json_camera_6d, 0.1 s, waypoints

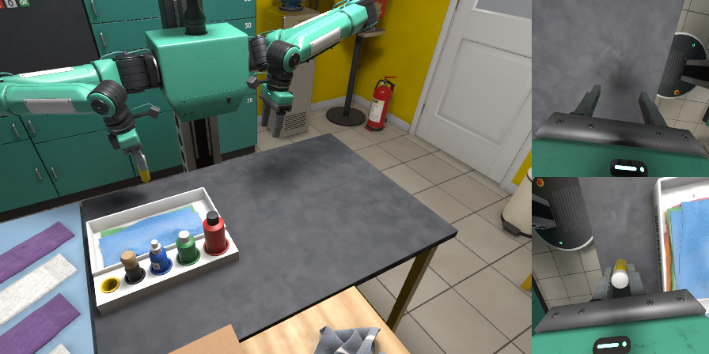R -354 -40 935, 15 73 67, 45 55 -70, 24. L 13 -148 981, -16 83 53, -45 -54 71, 66. Base. Camera 667, 1 -79 -61
{"right": {"position": [-0.354, -0.040, 0.935], "rotation": [0.879, -0.407, 0.251, 0.455, 0.552, -0.698], "gripper": 0.024}, "left": {"position": [0.013, -0.148, 0.981], "rotation": [-0.877, 0.129, -0.463, -0.454, -0.539, 0.710], "gripper": 0.066}, "base": [0.000, 0.000, 0.000]}

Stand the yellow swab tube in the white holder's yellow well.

{"right": {"position": [-0.355, -0.029, 0.915], "rotation": [0.881, -0.400, 0.252, 0.452, 0.556, -0.697], "gripper": 0.022}, "left": {"position": [0.014, -0.148, 0.981], "rotation": [-0.877, 0.136, -0.461, -0.455, -0.546, 0.703], "gripper": 0.066}, "base": [0.000, 0.000, 0.000]}
